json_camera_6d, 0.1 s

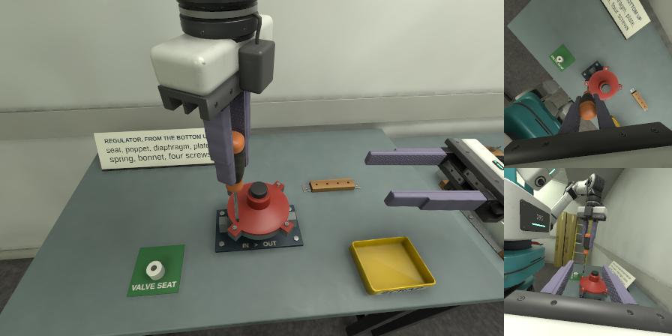R 201 13 335, -100 0 0, 0 -72 70, 70. L -26 -3 307, 0 70 72, 43 -65 63, 29. Base. Head 0 46. Camera 489, 0 -70 -72
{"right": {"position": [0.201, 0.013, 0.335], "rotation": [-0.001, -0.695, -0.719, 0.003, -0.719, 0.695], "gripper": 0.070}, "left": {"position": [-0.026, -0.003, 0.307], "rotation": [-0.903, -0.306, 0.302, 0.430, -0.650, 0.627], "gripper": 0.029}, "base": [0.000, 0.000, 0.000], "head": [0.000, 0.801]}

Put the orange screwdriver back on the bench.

{"right": {"position": [0.201, 0.013, 0.335], "rotation": [0.000, -0.695, -0.719, 0.004, -0.719, 0.695], "gripper": 0.070}, "left": {"position": [-0.015, -0.005, 0.306], "rotation": [-0.743, -0.477, 0.468, 0.669, -0.535, 0.516], "gripper": 0.000}, "base": [0.000, 0.000, 0.000], "head": [-0.003, 0.800]}
